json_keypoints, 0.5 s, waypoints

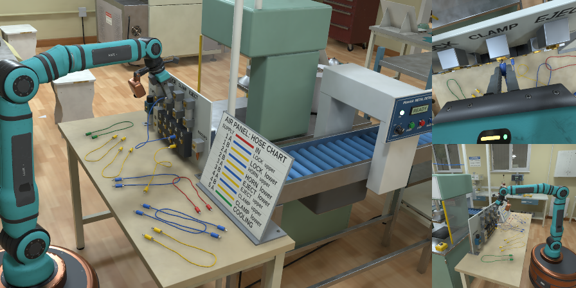R 732 -21 285, 36 -12 -92, -30 -95 0, 12. Camera -533 -1411 984, 68 59 -44, 68 -73 5
{"arm": {"points": [688.8, -6.7, 395.8, 737.3, -5.5, 284.9, 727.6, -35.8, 284.9]}}

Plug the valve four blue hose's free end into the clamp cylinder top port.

{"arm": {"points": [701.1, -10.1, 389.9, 753.7, -15.6, 281.7, 747.8, -34.7, 281.6]}}
